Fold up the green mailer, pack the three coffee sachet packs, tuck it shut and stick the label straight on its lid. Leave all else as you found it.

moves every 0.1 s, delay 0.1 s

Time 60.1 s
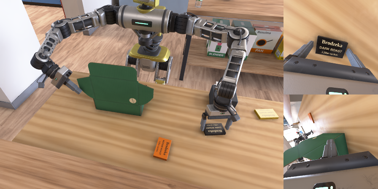C543 R425644409572565476439576521000e387605495 L582676377501599486400500495108e609596447

L500502500
hold
L500500500500500500484
hold
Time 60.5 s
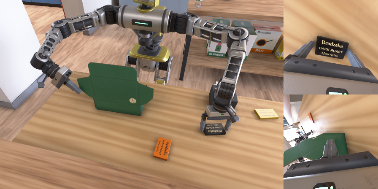C543 R425644409572565476439576521000e387605495 L582676377501599486400500495094e609596447

hold
hold
L500492500
L500478500
L500476500e502490503
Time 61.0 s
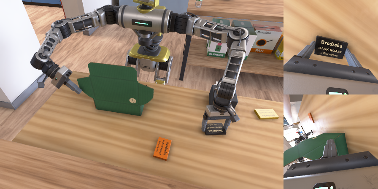C543 R425645409572565476439576521000e387605495 L582672377501599486400500495094e610595448

L500487500e500494500
hold
hold
hold
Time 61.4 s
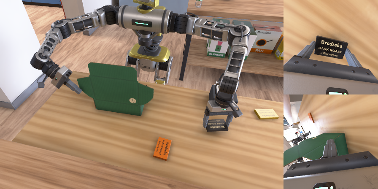C543 R425644409572565476439576521000e387605495 L582668377501599486400500495094e610594448

L485491513500501500500
L471482527500503500500
L465477533500503500500
L465478533500503500500
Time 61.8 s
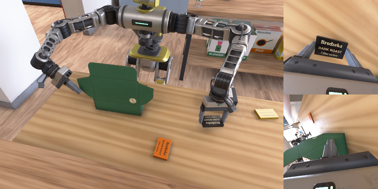C543 R425644409572565476439576521000e387605495 L572662387500599486400500499094e613593452

L465478533500503500500
L464478534501503500500
L462480532501504501500e496490497
L459483528501504501500e490486491
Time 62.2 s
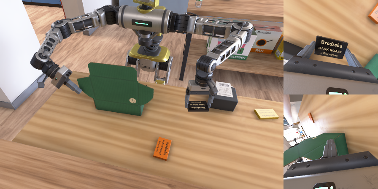C543 R425644409572565476439576521000e387605495 L559654400500599486400500503094e613590453

L455488522501503500500
L451494516500503500500
L448497513500504500500
L448498511500504500500
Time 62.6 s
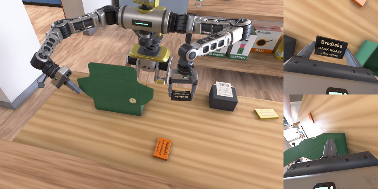C543 R425644409572565476439576521000e387605495 L535649409499599486400500509094e602584443

L448499510501503501500e460486475
L448499509501503501500e456487477
L448498509500503500500e455489480
L448499510500504500500
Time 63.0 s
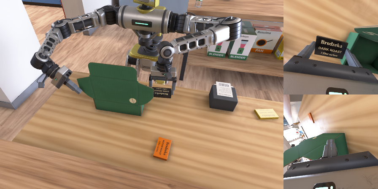C543 R425644409572565476439576521000e387605495 L515649413498599487401500513094e583578433

L448499510500504501500
L448499510500503501500
L448498510500503501500
L448499509e450498497
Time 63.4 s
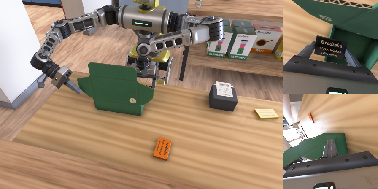C543 R425644409572565476439576521000e387605495 L489648419497599487402500518094e561577428

L450505509500502500500
L454513508
L470529506
L487544502
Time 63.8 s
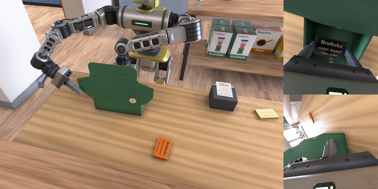C543 R425644409572565476439576521000e387605495 L470655422498599487402500520094e542581428

L498546500
L501540500
L500530500
L500521500
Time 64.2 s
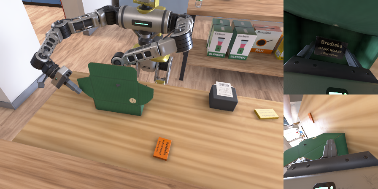C543 R425644409572565476439576521000e387605495 L470672422497599487402500520094e538591427

L501510499
L501503500
hold
hold
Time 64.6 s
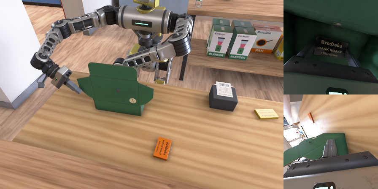C543 R425644409572565476439576521000e387605495 L470675422497599487402500520094e538593427

L500499499500500500513
hold
L500500500
hold
L500497500
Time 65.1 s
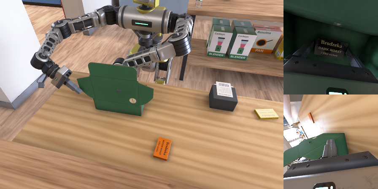C543 R425645409572565476439576521000e387605495 L470675422497599487402500520107e538593427

L500479500
L500459500e507475502
L500450500e507469504
L502451500e509473504
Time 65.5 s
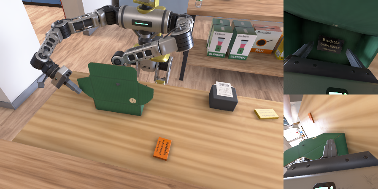C543 R425644409572565476439576521000e387605495 L470660422497599487402500520107e540584428

L515459497499500500500
L529469495
L540484493498501500500
L547498491497501501496
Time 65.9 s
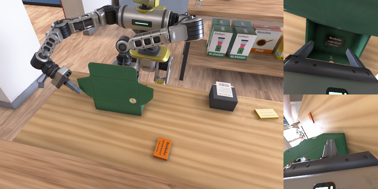C543 R425644409572565476439576521000e387605495 L481646420496599485402500521107e553576428

L550503490497501501500
L550503490497502500496
L550503491497502500500e550500512
L550503491497501500496
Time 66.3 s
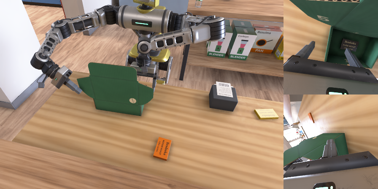C543 R425645409572565476439576521000e387605495 L503648416494598480403499523099e576577431

L550503491497501500500
L551503490497501500497
L550503490497501501500
L547503487497502501496
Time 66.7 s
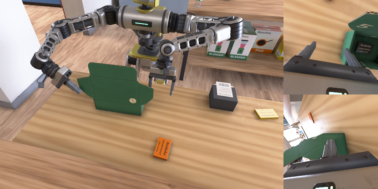C543 R425644409572565476439576521000e387605495 L525649411492597475403499525092e598582441

L536505475497502500500
L521507462497501500496e507505505
L506508453497501500500e491499492
L497508450497501500496
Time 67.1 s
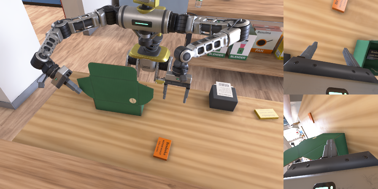C543 R425645409572565476439576521000e387605495 L536652396491595471404499528084e604585444

L494508449497501501500
L492508449496502501500
L489510450496502501500
L484512452496501501500
